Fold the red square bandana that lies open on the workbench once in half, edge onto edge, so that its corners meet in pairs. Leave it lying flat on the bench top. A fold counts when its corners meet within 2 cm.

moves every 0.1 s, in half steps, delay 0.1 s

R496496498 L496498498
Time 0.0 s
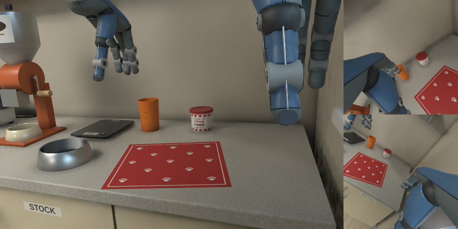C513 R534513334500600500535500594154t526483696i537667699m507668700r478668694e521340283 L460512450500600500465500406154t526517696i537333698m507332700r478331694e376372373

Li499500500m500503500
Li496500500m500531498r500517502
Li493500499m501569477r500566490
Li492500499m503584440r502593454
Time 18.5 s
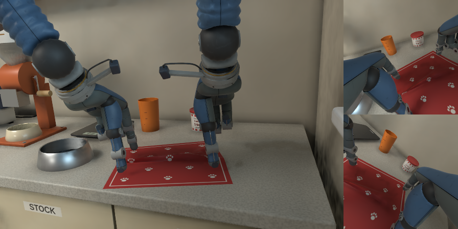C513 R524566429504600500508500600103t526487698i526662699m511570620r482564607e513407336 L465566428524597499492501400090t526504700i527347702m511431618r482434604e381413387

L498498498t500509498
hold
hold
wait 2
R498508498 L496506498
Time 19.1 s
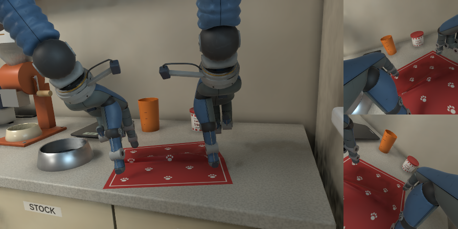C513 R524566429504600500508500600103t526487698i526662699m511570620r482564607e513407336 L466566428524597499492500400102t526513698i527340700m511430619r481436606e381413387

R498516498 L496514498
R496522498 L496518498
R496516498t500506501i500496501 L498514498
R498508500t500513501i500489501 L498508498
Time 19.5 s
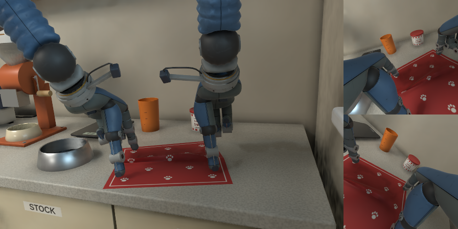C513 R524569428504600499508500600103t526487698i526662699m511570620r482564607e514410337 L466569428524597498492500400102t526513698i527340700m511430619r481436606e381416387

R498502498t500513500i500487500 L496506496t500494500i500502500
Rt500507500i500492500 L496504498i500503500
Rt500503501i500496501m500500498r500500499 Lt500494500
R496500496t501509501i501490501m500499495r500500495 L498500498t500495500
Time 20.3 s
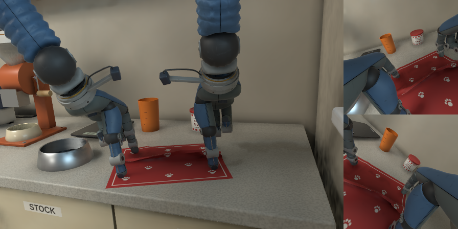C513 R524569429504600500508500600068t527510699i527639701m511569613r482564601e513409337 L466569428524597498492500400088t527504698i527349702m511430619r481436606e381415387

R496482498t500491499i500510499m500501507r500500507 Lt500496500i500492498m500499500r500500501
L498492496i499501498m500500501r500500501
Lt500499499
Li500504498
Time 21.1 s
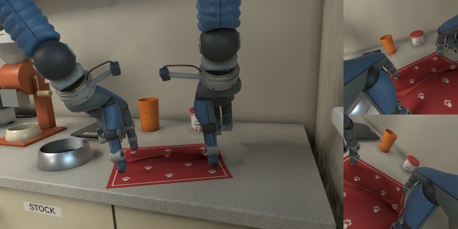C513 R524567429504600500508500600076t527505698i527644700m511570619r482564607e513408337 L466567428524597498492500400081t526497698i527351700m511430620r481436606e381414387

R488500503t500511500i500488500 Lt500501500
R488502503t500510500i500488500
R488500503t500509500i500489500
R490498501t500509500i500495500
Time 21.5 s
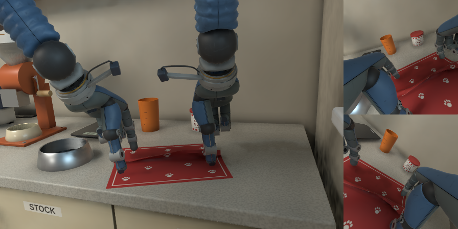C513 R522568429504600500508500600053t527519698i527627700m511570619r482564607e512408337 L466567428524597498492500400081t526498698i527352700m511430620r481436606e381414387

R492498502t500499500
R492498500t500502500i500495500m500500498r500500498
R494498500t500503500i500499500m500500501r500501500
Ri500497500m499500500r500500499
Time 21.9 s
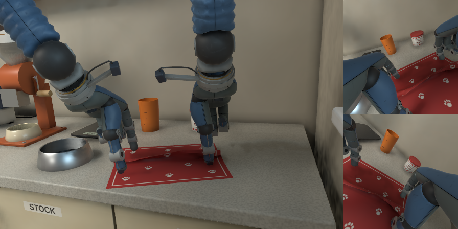C513 R521568430504600500508500600047t527523698i527622700m511570618r482565606e511409338 L466567428524597498492500400081t526498698i527352700m511430620r481436606e381414387

Ri500502500m500500501r500500501
hold
Ri499501500
Rt499507500i499495500
R498502500t500508500
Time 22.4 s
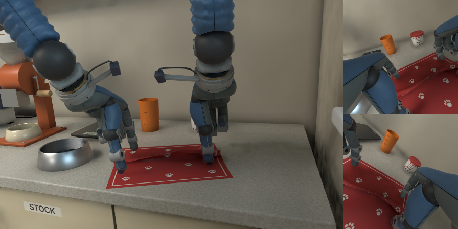C513 R521568430504600500508500600043t527527698i527623700m511570619r482565606e511409338 L466567428524597498492500400081t526498698i527352700m511430620r481436606e381414387

R496504500t500508500i500495500
Rt500507500i500495500
R496500498t500506500i501495500
Rt500507500i501495500
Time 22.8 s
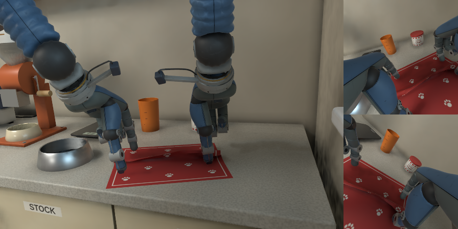C513 R521569430504600500508500600031t526536698i527617700m511570619r482565606e511410338 L466567428524597498492500400081t526498698i527352700m511430620r481436606e381414387

Rt500506500i501495500
Rt500506500i500495500
Rt500506500i500495500
Rt500506500i500494500
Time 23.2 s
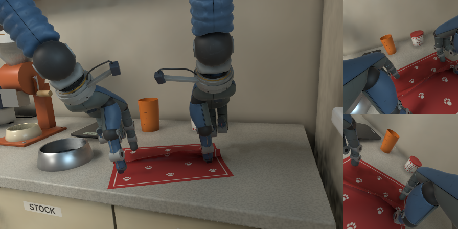C513 R521569430504600500508500600022t526542699i528612700m511570619r482565606e511410338 L466567428524597498492500400081t526498698i527352700m511430620r481436606e381414387

Rt500506499i500494500
Rt500506499i500494500
Rt501505500i501494500
Rt500503500i501493500
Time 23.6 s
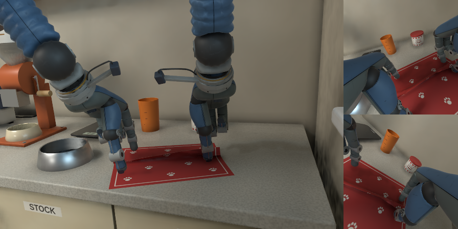C513 R521569431504600500508499600013t526549698i528606700m511570619r482565606e511410338 L466567428524597498492500400081t526498698i527352700m511430620r481436606e381414387

Rt500504500i501493500
Rt500504500i501493500
Rt500504500i501492500
Rt500504500i501492499
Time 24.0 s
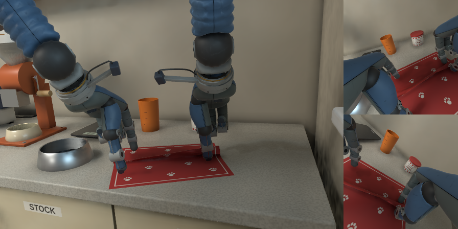C513 R521569431504600501508499600005t527554698i529599701m511570619r482565606e511410338 L466567428524597498492500400081t526498698i527352700m511430620r481436606e381414387

Rt500504500i501491499
Rt500504500i501492499
Rt500505500
Rt500505500i501494500
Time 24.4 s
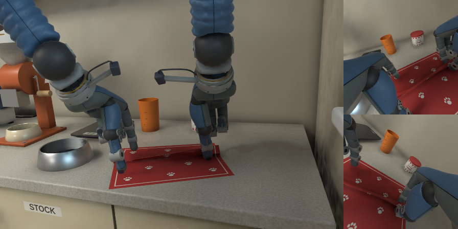C513 R521569431504600500508499600000t527558698i530590700m511570619r482565606e511410338 L466567428524597498492500400081t526498698i527352700m511430620r481436606e381414387

Rt500505500i501495500
Rt500505500i501494500
Rt500505500i501493499
Rt500507499
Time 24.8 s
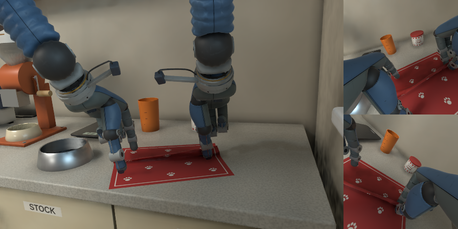C513 R521569431504600500508499600000t527562699i530587701m511570619r482565606e511410338 L466567428524597498492500400081t526498698i527352700m511430620r481436606e381414387

Rt500506498i501492498r500500499
Rt500512496i501488496m500500496r500500496
Rt501515495i503484495m500499495r500500495
Ri503484495m500499495r500500495
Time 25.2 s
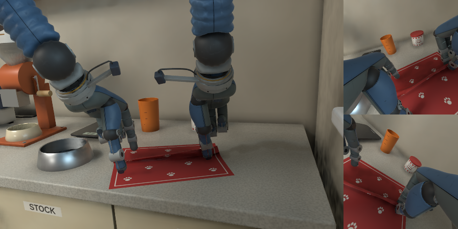C513 R521569430504600500508500600000t527563699i530587701m511570617r482565604e511410338 L466567428524597498492500400081t526498698i527352700m511430620r481436606e381414387

Rm500500495r500500495
Rm500500495r500501495
Rm500500495r500501496
Rm500500495r500501496
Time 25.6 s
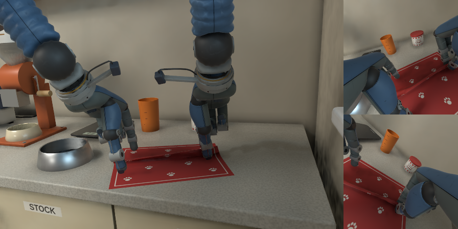C513 R521569430504600500508500600000t527563699i531586701m511570610r482565597e511410338 L466567428524597498492500400081t526498698i527352700m511430620r481436606e381414387

Rm500500495r500501496
Rm500500495r500501496
Rm500501496r500501497
Rr500502497
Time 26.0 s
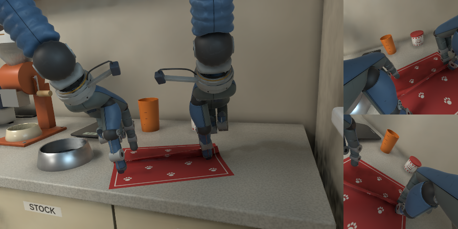C513 R521569430504600500508500600000t527563699i531586701m511570604r481567592e511410338 L466567428524597498492500400081t526498698i527352700m511430620r481436606e381414387

Rm500502498
hold
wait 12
R496496494
R496490494
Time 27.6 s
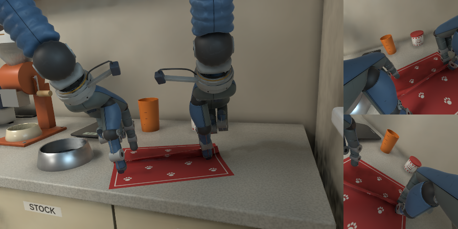C513 R521569430504600500508500600000t527563699i531586701m511572601r481569590e511410338 L466567428524597498492500400081t526498698i527352700m511430620r481436606e381414387

R498482496
R498476500
R498472500
R496472498
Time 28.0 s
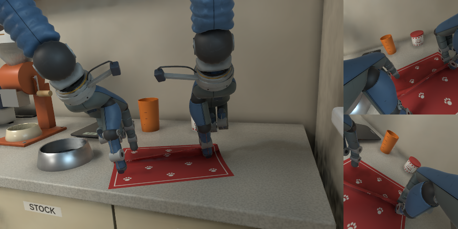C513 R521566430504600500508500600000t527563699i531586701m511572601r481569590e511407337 L466567428524597498492500400081t526498698i527352700m511430620r481436606e381414387

R498474496
R498478498
R498482498
R496486498
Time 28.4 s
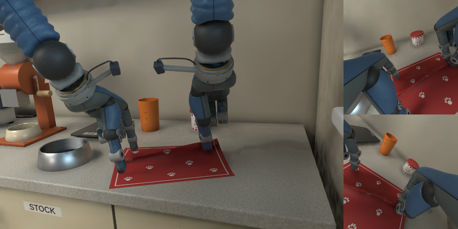C513 R521562430504600500508500600000t527563699i531586701m511572601r481569590e511404337 L466567428524597498492500400081t526498698i527352700m511430620r481436606e381414387

hold
hold
hold
hold
hold
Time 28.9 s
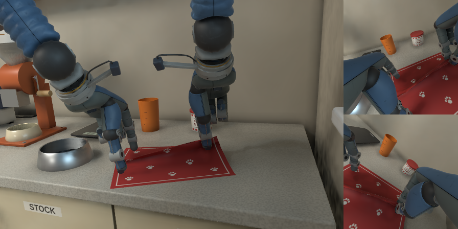C513 R521561430504600500508500600000t527563699i531586701m511572601r481569590e511403337 L466567428524597498492500400081t526498698i527352700m511430620r481436606e381414387

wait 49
R498488498
R498480498
R498468500
R496462498
R496458500
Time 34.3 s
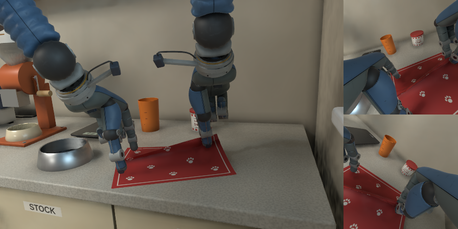C513 R521558430504600500508500600000t527563699i531586701m511572601r481569590e510400336 L466567428524597498492500400081t526498698i527352700m511430620r481436606e381414387

R496458498
R498462500
R498468498
R498480498
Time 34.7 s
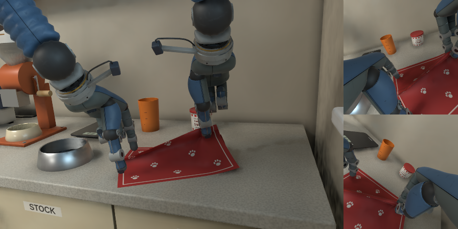C513 R521552430504600500508500600000t527563699i531586701m511572601r481569590e510394334 L466567428524597498492500400081t526498698i527352700m511430620r481436606e381414387

hold
hold
hold
hold
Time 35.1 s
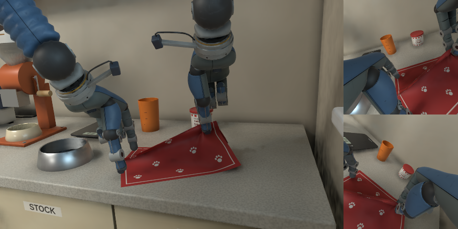C513 R521550430504600500508500600000t527563699i531586701m511572601r481569590e510394334 L466567428524597498492500400081t526498698i527352700m511430620r481436606e381414387

hold
hold
hold
hold
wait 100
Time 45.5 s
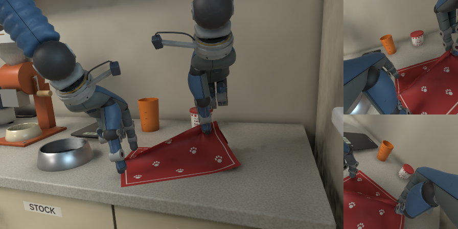C513 R521550430504600500508500600000t527563699i531586701m511572601r481569590e510394334 L466567428524597498492500400081t526498698i527352700m511430620r481436606e381414387

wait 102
L504496500t500496500i500503500
L510496503t500488500i500511500
L514496505t500487500i500512500
L514498505t500488500i500511500
L510498507t500489500i500512500
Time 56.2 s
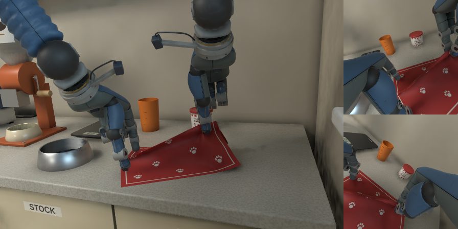C513 R521550430504600500508500600000t527563699i531586701m511572601r481569590e510394334 L468567428524597498492500400062t526485698i527365700m511430620r481436606e383414386

L508496504t500490500i500512500
L506496502t500490500i500512500
L504496500t500491500i500512500
L502498500t500491500i500512500
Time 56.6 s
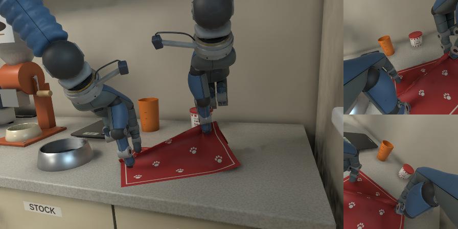C513 R521550430504600500508500600000t527563699i531586701m511572601r481569590e510394334 L470567430524597498492500400041t526472698i527380700m511430620r481436606e384414385

L498502498t500491500i500505500
Lt500501500i500502500
L496504498t501498499i501506499m500500498r500500498
Lt500496500i500504500m500499500r501500500
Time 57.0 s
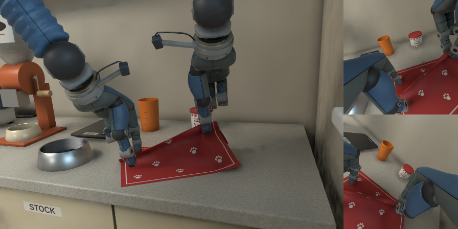C513 R521550430504600500508500600000t527563699i531586701m511572601r481569590e510394334 L470567430524597498492500400033t527468698i527387700m511430619r481436606e385415385

L496504498i500505500r500500501
L498502498i500504500r500500501
L498502498t500496500i501505500m500500501
L498500498t500496500i501505500
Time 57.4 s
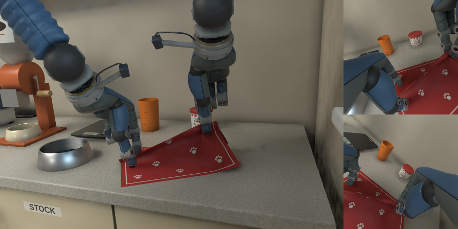C513 R521550430504600500508500600000t527563699i531586701m511572601r481569590e510394334 L470568430524597498492500400025t527462698i528393700m511430619r482436607e385416386

Lt500496500i500504500
L496500498t500496500i500505500
Lt500496500i500504500
Lt500495500i501505500
